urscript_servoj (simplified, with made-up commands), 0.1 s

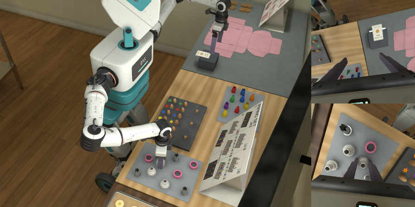R joints 102 63 -115 118 -92 75 -147, 392 -285 17, 0 0 -100, -36 93 0, 40. L joints -11 116 20 97 116 -94 15, 390 459 233, 0 0 -100, 0 100 0, 128. Torso joints 296. Base. Camera 698 -1017 1223, -30 64 -71, 90 44 2
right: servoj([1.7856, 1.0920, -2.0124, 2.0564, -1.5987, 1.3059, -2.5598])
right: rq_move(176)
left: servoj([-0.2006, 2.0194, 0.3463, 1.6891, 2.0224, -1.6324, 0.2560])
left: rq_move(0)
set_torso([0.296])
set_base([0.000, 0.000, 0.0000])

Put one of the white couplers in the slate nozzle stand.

right: servoj([1.8216, 1.0768, -1.9922, 2.0666, -1.5600, 1.3408, -2.5381])
right: rq_move(254)
left: servoj([-0.2012, 2.0172, 0.3449, 1.6906, 2.0203, -1.6303, 0.2562])
set_torso([0.297])
set_base([0.000, 0.000, -0.0004])
